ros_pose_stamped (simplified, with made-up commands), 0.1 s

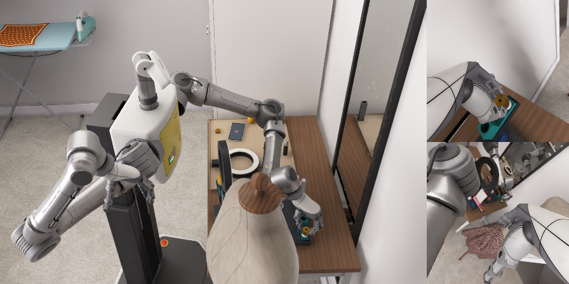R 129 -428 570, -3 -22 -97, 76 63 -17, 104, tips 9 -10 133, 25 112 135, 7 113 135, -11 113 131. L 655 -111 173, 1 -6 -100, -97 25 -2, 22, tips 15 -29 134, 25 -68 136, 7 -67 136, -11 -47 60. Base. Camera 588 -1190 1515, -19 73 -65, 98 22 -4
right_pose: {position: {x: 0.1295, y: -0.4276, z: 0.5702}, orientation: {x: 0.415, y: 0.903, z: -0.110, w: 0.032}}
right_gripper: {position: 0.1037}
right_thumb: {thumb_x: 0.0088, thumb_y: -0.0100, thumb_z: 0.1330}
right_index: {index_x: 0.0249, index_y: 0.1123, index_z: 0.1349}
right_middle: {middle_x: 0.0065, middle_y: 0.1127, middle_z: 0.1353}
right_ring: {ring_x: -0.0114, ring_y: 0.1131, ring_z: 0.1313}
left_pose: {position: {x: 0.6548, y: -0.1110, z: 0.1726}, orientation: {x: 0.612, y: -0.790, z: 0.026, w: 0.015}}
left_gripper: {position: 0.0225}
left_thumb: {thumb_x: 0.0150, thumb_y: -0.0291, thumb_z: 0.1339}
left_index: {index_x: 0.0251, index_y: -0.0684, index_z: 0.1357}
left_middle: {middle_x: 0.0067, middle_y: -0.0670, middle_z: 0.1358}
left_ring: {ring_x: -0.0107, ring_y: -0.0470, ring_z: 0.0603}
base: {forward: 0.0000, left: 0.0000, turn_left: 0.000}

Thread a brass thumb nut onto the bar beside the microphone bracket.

right_pose: {position: {x: 0.1293, y: -0.4275, z: 0.5703}, orientation: {x: 0.415, y: 0.903, z: -0.110, w: 0.031}}
right_thumb: {thumb_x: 0.0088, thumb_y: -0.0099, thumb_z: 0.1331}
right_index: {index_x: 0.0249, index_y: 0.1122, index_z: 0.1349}
right_middle: {middle_x: 0.0065, middle_y: 0.1127, middle_z: 0.1354}
right_ring: {ring_x: -0.0114, ring_y: 0.1130, ring_z: 0.1314}
left_pose: {position: {x: 0.6545, y: -0.1117, z: 0.1685}, orientation: {x: 0.612, y: -0.790, z: 0.026, w: 0.014}}
left_gripper: {position: 0.0075}
left_thumb: {thumb_x: 0.0131, thumb_y: -0.0383, thumb_z: 0.1319}
left_index: {index_x: 0.0243, index_y: -0.0634, index_z: 0.1344}
left_middle: {middle_x: 0.0066, middle_y: -0.0631, middle_z: 0.1338}
left_ring: {ring_x: -0.0107, ring_y: -0.0471, ring_z: 0.0603}
base: {forward: -0.0001, left: 0.0002, turn_left: 0.000}
